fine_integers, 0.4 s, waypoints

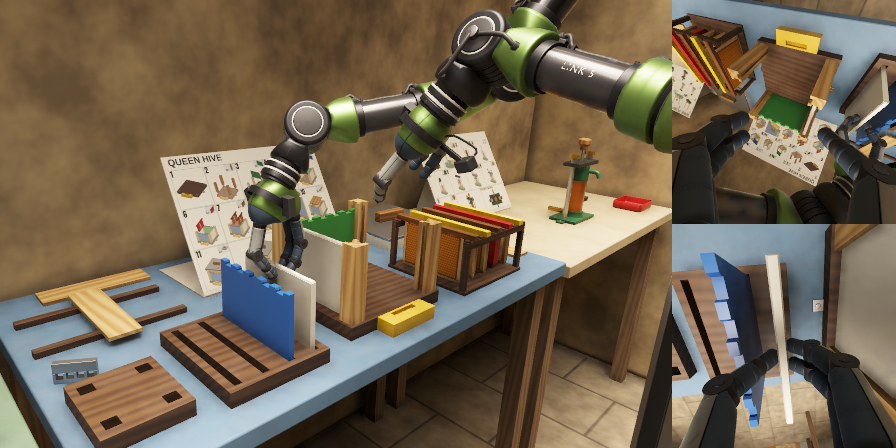R 529 153 133, -2 -6 -100, -36 -93 7, 6, tips 0 -13 145, 12 10 147, -12 10 147. L 351 79 291, 42 -52 -74, 40 84 -37, 74, tips 0 46 145, 12 -45 147, -12 -45 147. Base. Camera 114 828 455, 40 -87 -29, -90 -43 3
52875,15286,13265,30198,-5697,-189,620,0,-1308,14522,1152,1025,14657,-1151,1020,14656,35145,7871,29069,4018,24889,-6514,7449,0,4616,14535,1151,-4538,14665,-1151,-4548,14686,0,0,0

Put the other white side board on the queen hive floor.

52904,15328,14235,30203,-5699,-186,0,0,205,13801,1152,10,14241,-1151,5,14239,35150,7872,29074,4020,24887,-6510,7498,0,4644,14534,1151,-4580,14660,-1151,-4584,14686,0,3,-1
